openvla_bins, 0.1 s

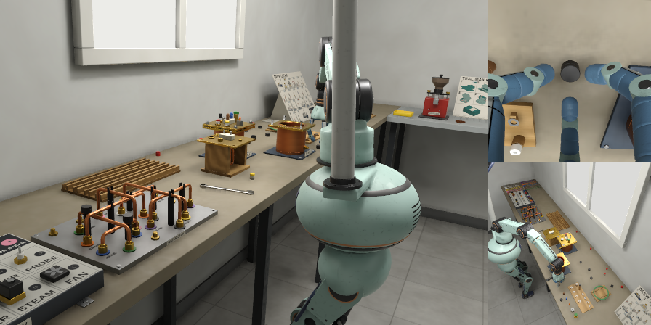R 330 -101 1899, -5 96 27, -80 13 -58, 34, tips 0 -25 146, 22 13 146, -22 13 146. Base. Camera 1306, 5 -96 -28

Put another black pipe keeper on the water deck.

128 133 130 128 128 128 62 128 128 128 128 128 128 128 128 128 128 128 128
